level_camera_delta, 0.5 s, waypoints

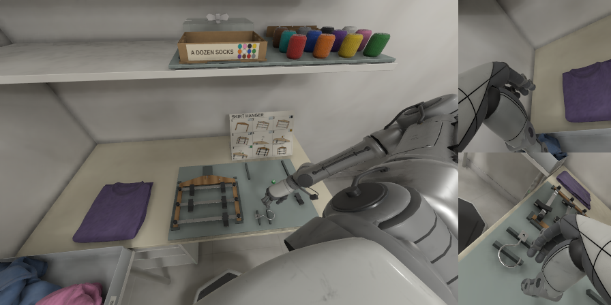R 215 705 338, -1 100 1, -98 0 -18, 35, tips 14 25 134, 26 76 135, 7 76 136, -11 44 71. L -606 364 93, 0 100 0, 48 0 -88, 104, tips 9 10 133, 25 -112 135, 6 -113 135, -11 -113 131. Base. Head -29 46. Camera 1535, 0 72 70, 100 0 0

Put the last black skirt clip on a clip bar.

R661507533499488499501t500499500m500500500r500500499 L501500500500500500500 B500500500
